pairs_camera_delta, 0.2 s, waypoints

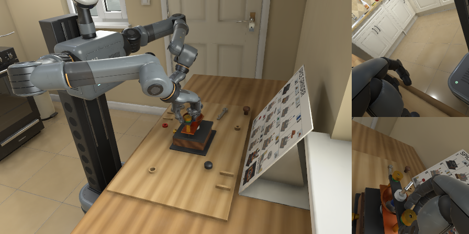R 38 -1 884, 12 78 61, 83 -42 37, 29, tips 17 24 123, 26 69 124, 6 70 124, -13 40 67. L -20 -87 1224, 7 85 53, 78 -38 50, 30, tips 17 -15 108, 27 -78 109, 6 -44 74, -13 -40 66. Base. Camera 610, -7 -85 -52

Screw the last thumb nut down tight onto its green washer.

R: position x=+1 y=+0 z=+1 rotation rx=-3.0 ry=-23.7 rz=-18.7 grip=-1 thumb thumb_x=+0 thumb_y=+0 thumb_z=+0 index index_x=+0 index_y=-2 index_z=+0 ring ring_x=+0 ring_y=+0 ring_z=-1 | L: position x=+0 y=+0 z=+0 rotation rx=+0.0 ry=+0.0 rz=+0.1 grip=+1 thumb thumb_x=+0 thumb_y=+1 thumb_z=+0 index index_x=+0 index_y=+0 index_z=+0 middle middle_x=+0 middle_y=+0 middle_z=+0 ring ring_x=+0 ring_y=+0 ring_z=+0 | base forward=+0 left=+0 turn_left=+0.0
